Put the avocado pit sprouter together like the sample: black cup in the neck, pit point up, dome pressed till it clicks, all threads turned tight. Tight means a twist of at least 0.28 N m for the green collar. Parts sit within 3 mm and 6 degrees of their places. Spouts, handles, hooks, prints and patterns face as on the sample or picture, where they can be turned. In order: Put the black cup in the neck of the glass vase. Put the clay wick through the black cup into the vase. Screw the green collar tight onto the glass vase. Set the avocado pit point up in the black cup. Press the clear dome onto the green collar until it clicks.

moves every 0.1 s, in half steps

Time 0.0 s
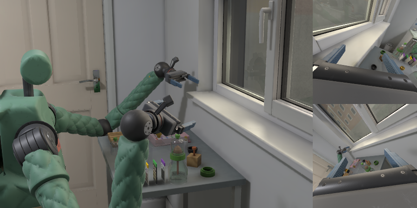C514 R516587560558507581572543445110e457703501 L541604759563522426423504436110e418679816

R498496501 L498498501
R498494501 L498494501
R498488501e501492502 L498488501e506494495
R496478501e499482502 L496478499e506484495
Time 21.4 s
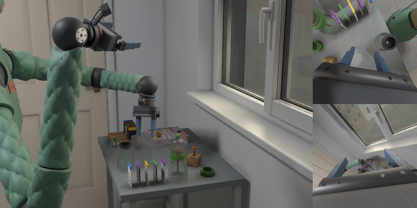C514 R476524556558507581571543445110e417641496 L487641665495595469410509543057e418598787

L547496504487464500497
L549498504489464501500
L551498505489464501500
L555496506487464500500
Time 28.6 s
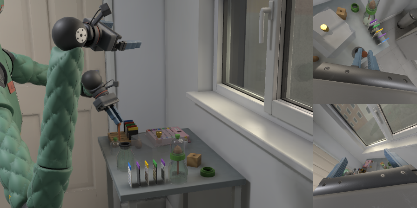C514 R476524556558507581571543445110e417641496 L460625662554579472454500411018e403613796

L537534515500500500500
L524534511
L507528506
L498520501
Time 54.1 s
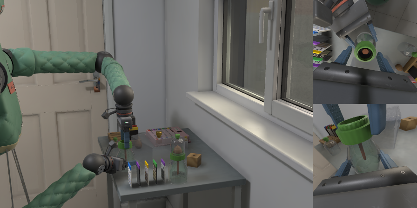C514 R465669667553526580583500445078e348692540 L464650664500600500466500594074e427577783

L498494499500394500500
L498494499500396500500
L498494501500398500500
L498494501501396498500e496516501
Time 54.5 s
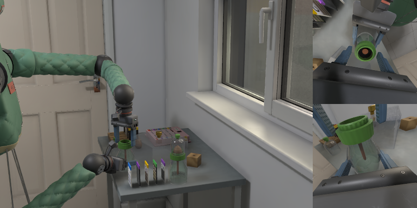C514 R465669667553526580583500445078e348692540 L464649664499600500411499546074e426582783

L498492501501394498500
L498492499500396500500
L498496499500396500500
L498494499500398500500
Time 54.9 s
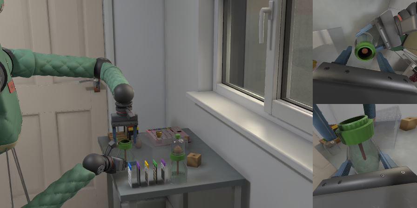C514 R465669667553526580583500445078e348691540 L464649664500600500404500472074e425585783

L498494501500414500500
L498494501500436500500
L498482499501462498500e502494501
L499468504e501484504
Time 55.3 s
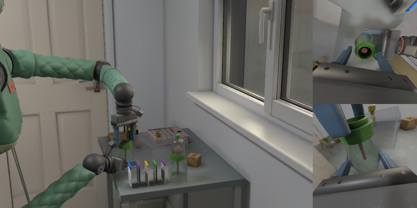C514 R465669667554526580583500445078e348691540 L464647664500600500428500431074e424588783

L501460525e490478518
L505464547500498500497
L507474552499488496500
L508486544499478489500
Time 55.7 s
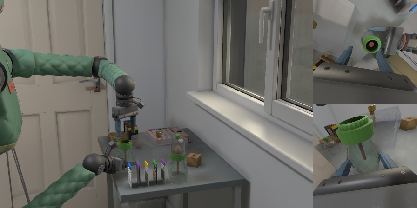C514 R465669667553526580583500445078e348691540 L465640672501600500431501428071e420583789

L506496537498470485500
L507498538496468484496
L509498538496466484500
L508498542499466483497
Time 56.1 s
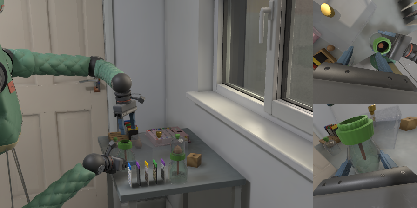C514 R465669667553526580583500445078e348691540 L467640680512599499449505414067e413584797

L507500546499466483500
L508500548499466483497
L509500553499466483500
L511502555497466482500
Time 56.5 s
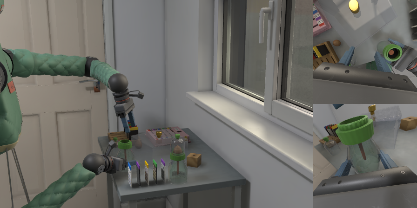C514 R465669667553526580583500445078e348691540 L469641690524597503473509404061e406585803

L510502557496466484500e459506532
L510502557498466485495e462504528
L511504555499464483500e466508523
L511506555499464483500
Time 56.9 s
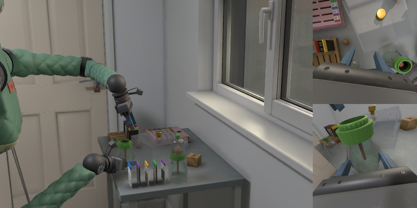C514 R465669667553526580583500445078e348691540 L472642702534594508498509400056e397587810

L509506553499466483500
L509506547499468483495
L508508544499466483500
L506510542497466482497
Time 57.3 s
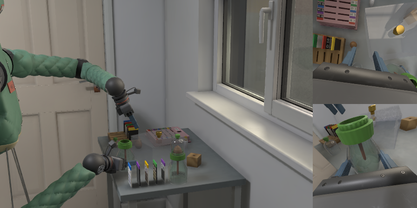C514 R465669667553526580583500445078e348691540 L474644713542589516524506403051e390590814

L507510540497464482500
L506512537498466485500e486518504
L505520539500474487500e483512507
L504532543500484492500
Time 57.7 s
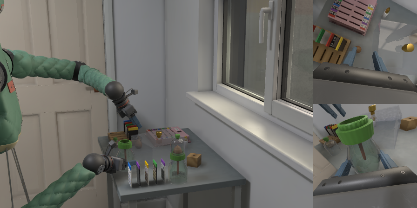C514 R465669667553526580583500445078e348691540 L475647721547585524545501411048e386593816

L504554541
L504568535
L501562519500500500500
L501540504
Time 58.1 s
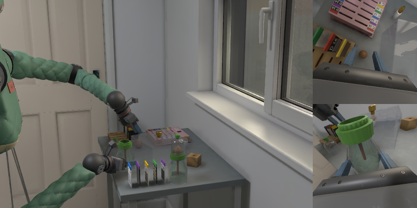C514 R465669667553526580583500445078e348691540 L476660729547584526548500412048e380598817

L499518498
hold
L499496498
hold
hold
